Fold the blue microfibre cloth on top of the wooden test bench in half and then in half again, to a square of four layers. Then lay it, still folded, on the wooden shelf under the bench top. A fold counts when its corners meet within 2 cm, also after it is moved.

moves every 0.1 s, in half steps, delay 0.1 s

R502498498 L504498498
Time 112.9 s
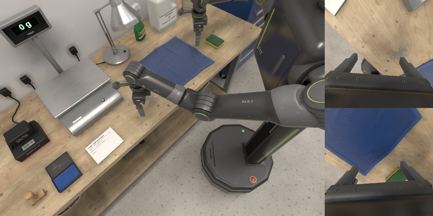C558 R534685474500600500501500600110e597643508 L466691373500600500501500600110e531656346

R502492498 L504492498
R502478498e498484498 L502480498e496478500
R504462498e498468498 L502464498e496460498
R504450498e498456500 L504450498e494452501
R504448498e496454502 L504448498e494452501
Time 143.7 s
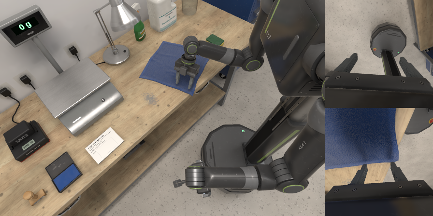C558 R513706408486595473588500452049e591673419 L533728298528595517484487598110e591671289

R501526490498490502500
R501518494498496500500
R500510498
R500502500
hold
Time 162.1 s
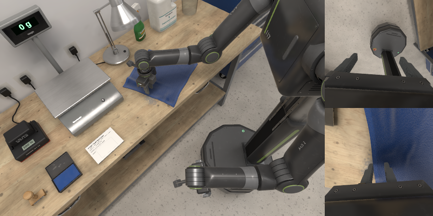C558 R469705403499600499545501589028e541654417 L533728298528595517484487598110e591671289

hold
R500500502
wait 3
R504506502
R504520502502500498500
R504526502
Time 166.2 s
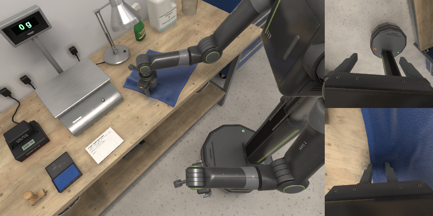C558 R469712404499600500545500589031e541654418 L533728298528595517484487598110e591671289

R507508509500500498490
R510508517498500498490
R512508521
R515508523500500500500
R512510515500500500490
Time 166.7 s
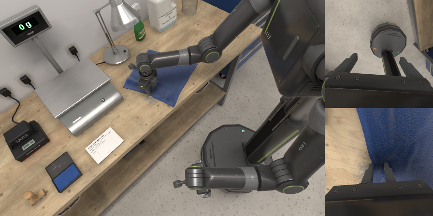C558 R470712406500600499545501589021e543656419 L533728298528595517484487598110e591671289

R509510509502500500490
R504508504502500498494
R504508504500500498494
hold
hold
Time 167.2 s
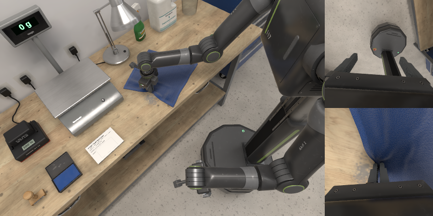C558 R471712407500600499545501589005e543656420 L533728298528595517484487598110e591671289

R509498511487500505500
R512488519473498513490
R513480523467498516500
R511474523467498516500
R510474521467500516500
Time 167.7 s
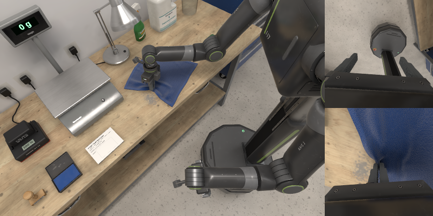C558 R472708411490597478543524587004e551662430 L533728298528595517484487598110e591671289

R510476521467500516500
R516482533467498516500
R521486546465498516500
R526488554465500516500
R526490558465500516500
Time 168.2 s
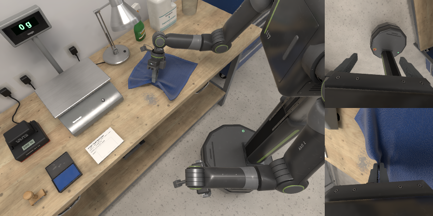C558 R477704421476583450536555575004e563665450 L533728298528595517484487598110e591671289

R526492556467500516500
R526492556467500516500
R529492559471500515500
R529496563475502511500
R529502567483500508500
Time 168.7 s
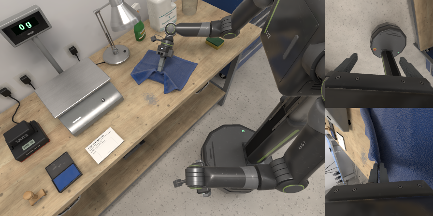C558 R484702438466563430528578557004e576662469 L533728298528595517484487598110e591671289

R532506571490500505500
R532508573494500503500
R531508567494500503500
R521504542
hold
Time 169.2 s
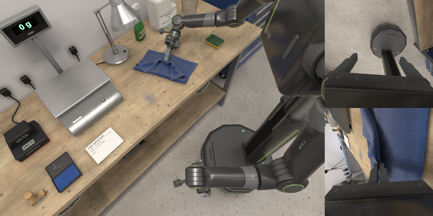C558 R491704455464557426525582552004e581656480 L533728298528595517484487598110e591671289

hold
hold
hold
hold
R502498498
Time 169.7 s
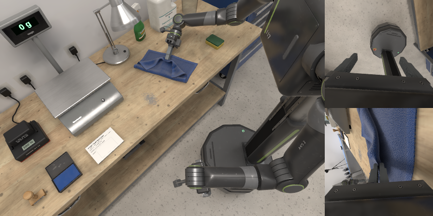C558 R492704455465557426525582552004e581656480 L533728298528595517484487598110e591671289

R504498496
hold
hold
hold
R509496511494500503500
R515494523488500505500
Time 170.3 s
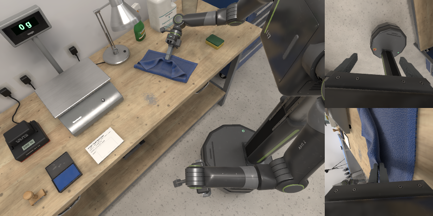C558 R492704456464556425525583550004e581656481 L533728298528595517484487598110e591671289

R519494528487500507500
R519494524489500507500
R512496515492500505500
hold
hold
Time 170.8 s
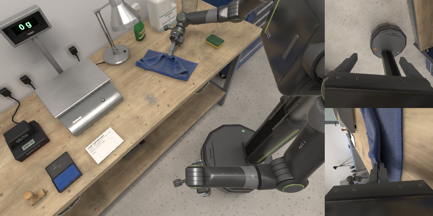C558 R496704461462548421521588544004e583654483 L533727298528595517484487598110e591671289

hold
R502496498500500500500
hold
R504500500504500498500
R502504500510500495500
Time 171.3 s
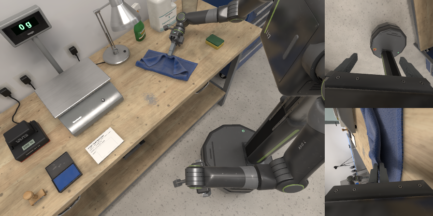C558 R495703461462549421521587544004e583654483 L533728298528595517484487598110e591671289

R502502502512500495534
hold
hold
hold
hold
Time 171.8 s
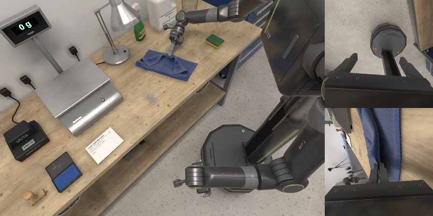C558 R495704462464554424524584549019e583654484 L533728298528595517484487598110e591671289

hold
hold
hold
R507488507500500500506
R513468523
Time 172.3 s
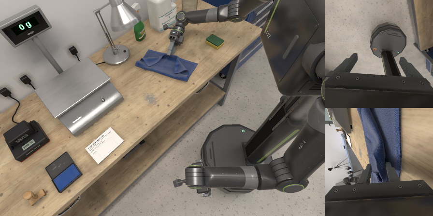C558 R496704462464554424524584549043e584654484 L533728298528595517484487598110e591671289

R515458527508500495500
R508462517519500490500
R498468504527500489500
R494472497531500487500
R491476491533500484500
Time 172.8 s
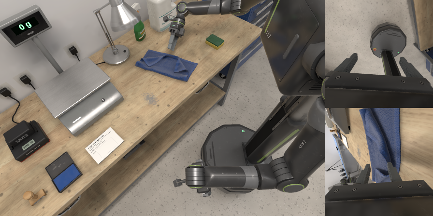C558 R497694466469570436531571563044e586649490 L533728298528595517484487598110e591671289

R489480487533500484500
R486484483533500486500
R484490480535500488500
R481496476535502488500
R479498472535502488500
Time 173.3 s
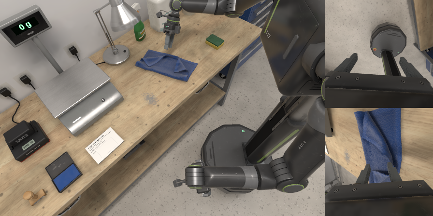C558 R493691463479589459538546580044e576653483 L533727298528595517484487598110e591671289

R477498472535500490500
R477498472535500490500
R479498474537502488500
R479496474537502488500
R484496480527502491500
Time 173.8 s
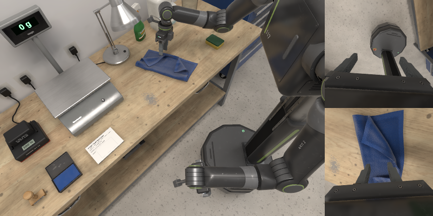C558 R486691455489599491543513589044e560659463 L533728298528595517484487598110e591671289

hold
R502498500504500500500
hold
hold
R470518497502500504460
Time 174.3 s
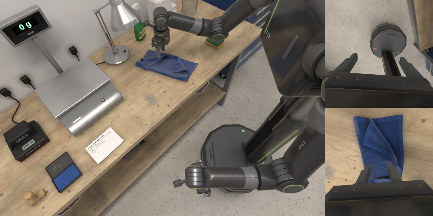C558 R484691454492600500544503590044e558660458 L533728298528595517484487598110e591671289

R437538493507500505460
R426548490507500505460
R433548491507500505500
R458546499505500506500
R481542506502500504466
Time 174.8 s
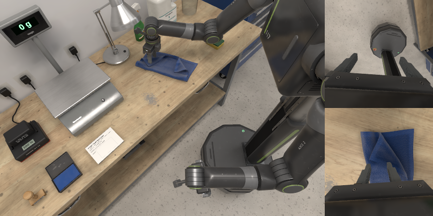C558 R468703452488599506544500590019e547657450 L533728298528595517484487598110e591671289

R493534525
R494524541
R494514555
R495506563
R495500569
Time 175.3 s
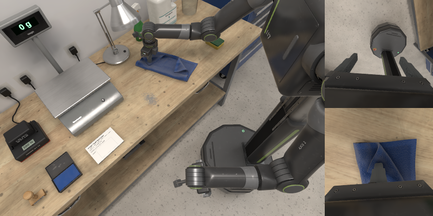C558 R465709464487599506544500590000e546654456 L533728298528595517484487598110e591671289

R496498571
R496498571
R497496569
R499486564
R504472552
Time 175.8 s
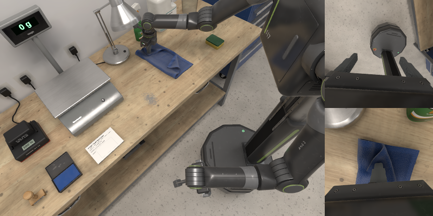C558 R464708483488599506544500590000e543647466 L533728298528595517484487598110e591671289

R521458512
R541450469
R552454440500500498500
R556462426498500496500
R555472416495500492500
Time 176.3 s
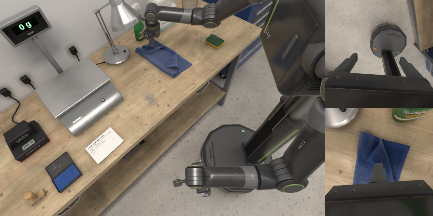C558 R472698477488599506543500590000e553653468 L533727298528595517484487598110e591671289

R551482418495500488500
R532490446
hold
hold
R504500500
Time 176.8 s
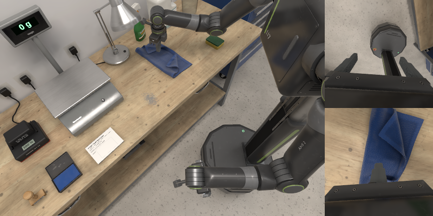C558 R481695464493600503543500590000e556657464 L533728298528595517484487598110e591671289

R504500500500498498500
R505504506500484498500
R505506513500472498500
R506508517502466498500
R506510517502464496500
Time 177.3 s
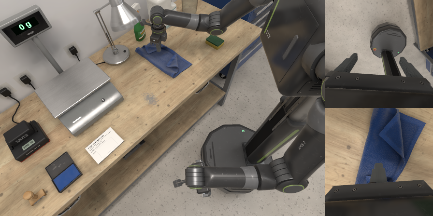C558 R481696466494600502530499595000e556656465 L533728298528595517484487598110e591671289

R506510517502464496500
R506508517502466498500
R506508517502466498500
R506508517502464498500
R506508517502464496500
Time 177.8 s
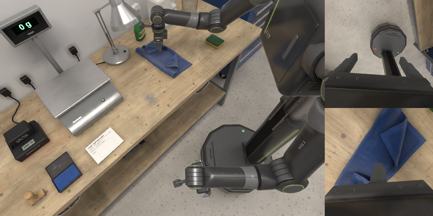C558 R482699471497600502496498600000e557655468 L533728298528595517484487598110e591671289

R508510517502466496500
R506510515502466498500
R505514513502468498500
R505530510500480498500
R505544506
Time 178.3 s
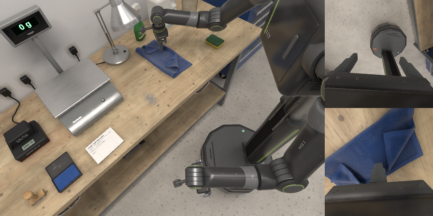C558 R483704476499600503465497593000e557655469 L533728298528595517484487598110e591671289

R502542502
R502532498502500502521
R502516498
R504504498500500500500
hold
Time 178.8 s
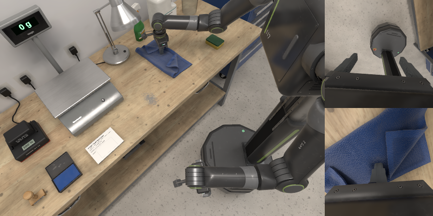C558 R483711476499600503464497593004e557656467 L533728298528595517484487598110e591671289

hold
hold
R502504500500500500522
R499504508
R498504516498502500529
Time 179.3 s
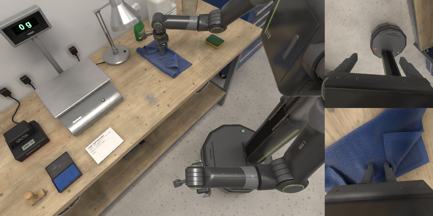C558 R483711477499600504464496593041e556655467 L533728298528595517484487598110e591671289

R496504521
R494504521500500498528
R494502523
R494502523500500500528
R494502523
